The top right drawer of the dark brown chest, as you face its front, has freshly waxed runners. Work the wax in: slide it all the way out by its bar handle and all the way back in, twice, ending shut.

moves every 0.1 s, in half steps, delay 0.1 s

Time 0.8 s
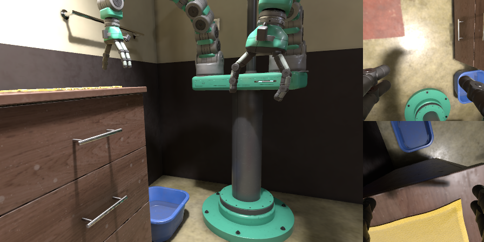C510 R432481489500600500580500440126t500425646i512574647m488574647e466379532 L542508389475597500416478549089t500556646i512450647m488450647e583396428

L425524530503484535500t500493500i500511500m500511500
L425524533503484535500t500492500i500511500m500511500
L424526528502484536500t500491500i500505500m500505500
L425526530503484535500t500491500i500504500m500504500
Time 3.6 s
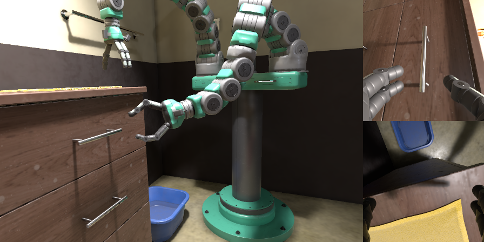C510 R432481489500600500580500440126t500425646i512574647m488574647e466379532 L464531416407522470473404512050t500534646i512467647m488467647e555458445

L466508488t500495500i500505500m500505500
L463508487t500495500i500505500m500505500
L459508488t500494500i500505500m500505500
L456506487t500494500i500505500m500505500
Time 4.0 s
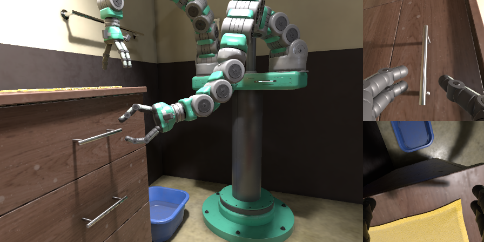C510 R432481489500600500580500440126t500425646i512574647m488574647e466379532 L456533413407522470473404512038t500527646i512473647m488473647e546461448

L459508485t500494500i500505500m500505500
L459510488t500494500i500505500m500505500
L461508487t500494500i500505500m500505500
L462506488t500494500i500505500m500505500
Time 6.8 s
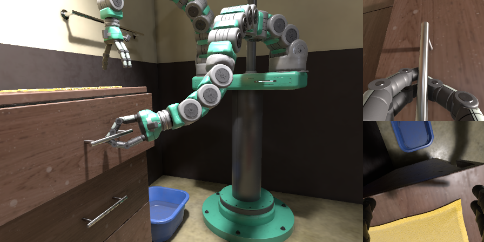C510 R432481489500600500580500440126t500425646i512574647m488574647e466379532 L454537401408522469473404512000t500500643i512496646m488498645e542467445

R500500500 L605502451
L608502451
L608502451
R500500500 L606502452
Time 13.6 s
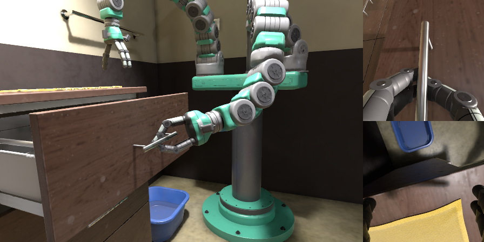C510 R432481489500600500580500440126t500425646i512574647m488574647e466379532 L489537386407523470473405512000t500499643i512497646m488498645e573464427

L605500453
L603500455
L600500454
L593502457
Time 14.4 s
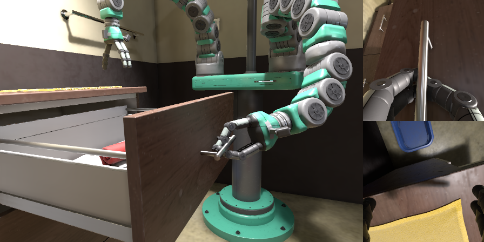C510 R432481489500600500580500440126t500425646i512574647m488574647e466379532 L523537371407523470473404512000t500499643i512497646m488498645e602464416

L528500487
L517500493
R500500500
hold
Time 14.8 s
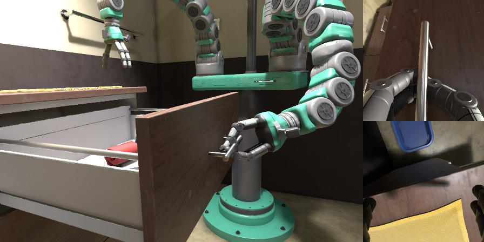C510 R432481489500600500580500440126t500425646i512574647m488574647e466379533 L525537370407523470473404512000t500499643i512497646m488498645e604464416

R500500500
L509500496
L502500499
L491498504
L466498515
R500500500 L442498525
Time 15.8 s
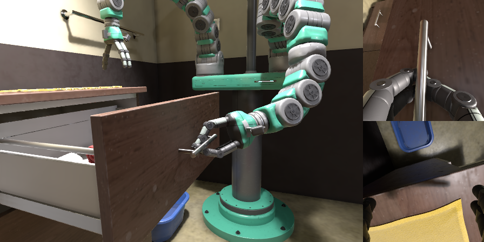C510 R432480489500600500580500440126t500425646i512574647m488574647e466379532 L504537379407523470473404512000t500498643i512497645m488498645e586464422

R500500500 L394498548
L391498547
L391498547
L389498549
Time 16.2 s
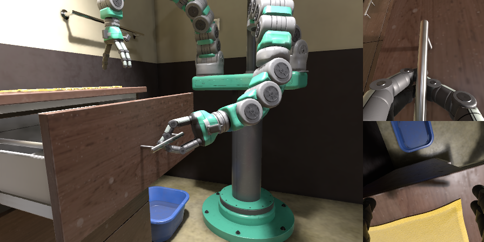C510 R432480489500600500580500440126t500425646i512574647m488574647e466379532 L482537389407523470473404512000t500498643i512497645m488498644e567465430

L391498547
L391498547
L394498548
L392498549
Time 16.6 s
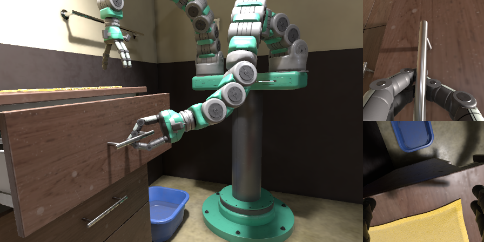C510 R432480489500600500580500440126t500425646i512574647m488574647e466379532 L460537398407523470473404512000t500498643i512497645m488498644e547466441

L401498545
L417498538
L438498530
L455498520
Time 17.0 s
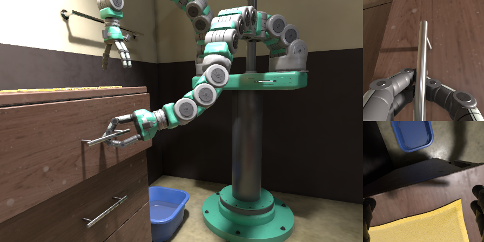C510 R432480489500600500580500440126t500425646i512574647m488574647e466379532 L443537405407522470473404512000t500498643i512497645m488498644e534469451

L465498516
L472498513t500483488i500515491m500515492
L488500507t500486491i500513493m500512494
Lt500484489i500514492m500513493
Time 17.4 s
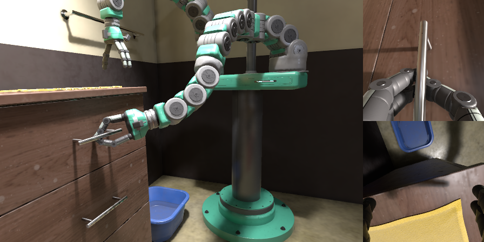C510 R433480489500600500580500440126t500425646i512574647m488574647e466379532 L439537407408523469473404512000t500498643i512497645m488498644e530470454

L491498504t500482488i500516491m500515492
Lt500480487i500517491m500516492
L494498505t500481487
L494500505t500492493i500508495m500507496
L495502504t500512501i500491500m500491501
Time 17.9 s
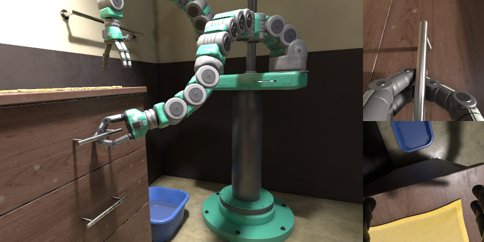C510 R432480489500600500580500440126t500425646i512574647m488574647e466379532 L439537407408523469473404512000t500497642i512497645m488498644e530470454

L497502502t500526503i500485501m500479503
L500504503i500483501m500478503
L503502500t500519503i500484502m500480503
R500500500 L507500502t500513502i500490501m500491501
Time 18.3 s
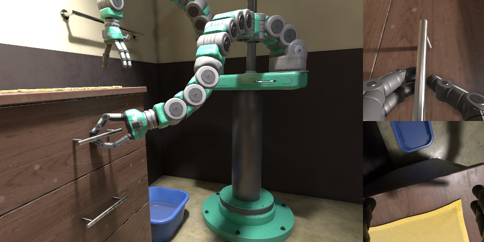C510 R432480489500600500580500440126t500425646i512574647m488574647e466379532 L439537407407522470473404512019t500517644i512483646m488479646e530470454

L516496505t500512502m500498500
L526494508t500509501
L544488513t500502500
L565484517t500498500
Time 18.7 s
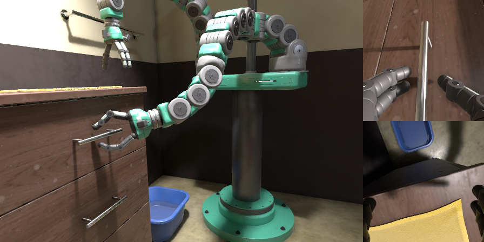C510 R432480489500600500580500440126t500425646i512574647m488574647e466379532 L443536409407522469473404512038t500530646i512475647m488475647e535466453

L582484524t500497500e577458463
L592480527t500497500
L584478528
R500500500 L566484523
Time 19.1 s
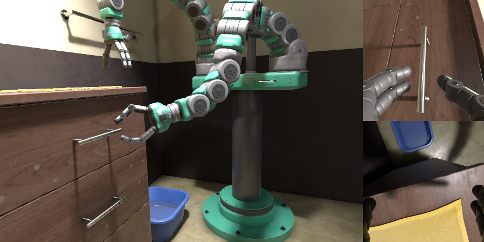C510 R432480489500600500580500440126t500425646i512574647m488574647e466379533 L461532414408522469473404512034t500527646i512475647m488475647e553458446

L539492513
hold
hold
hold
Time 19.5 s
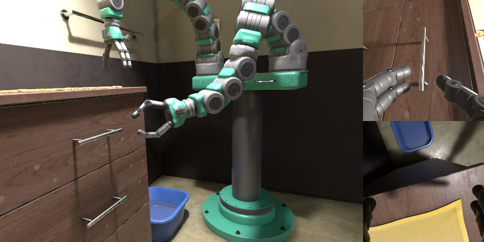C510 R432480489500600500580500440126t500425646i512574647m488574647e466379532 L468530417408522469473404512034t500526646i512475647m488475647e559457444

hold
hold
hold
hold
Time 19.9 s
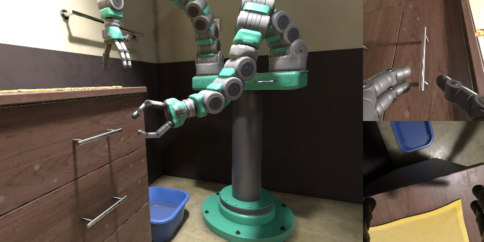C510 R432480489500600500580500440126t500425646i512574647m488574647e466379532 L468530417407522470473404512034t500526646i512475647m488475647e559457444

hold
hold
hold
hold
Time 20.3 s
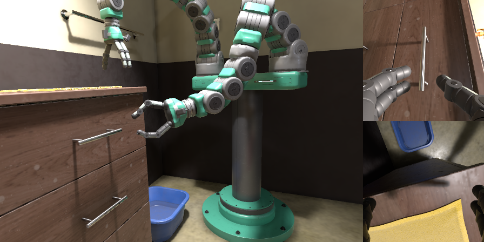C510 R432480489500600500580500440126t500425646i512574647m488574647e466379532 L468530417407522470473404512034t500526646i512475647m488475647e559457444

hold
hold
hold
hold
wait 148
done
